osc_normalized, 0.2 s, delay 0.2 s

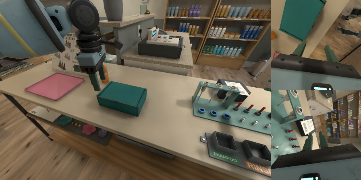R 564 -532 982, 91 -11 -39, 38 -15 91, 22. L 564 136 998, 1 -1 -100, -100 2 -1, 64. Base. Camera 229 0 1224, 78 0 -62, 0 -100 0

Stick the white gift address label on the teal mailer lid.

[0.050, 0.001, -0.138, 0.000, 0.001, 0.038, 0.59, 0.000, 0.000, 0.000, 0.000, 0.000, 0.000, -0.16, 0.000, 0.000, 0.000]
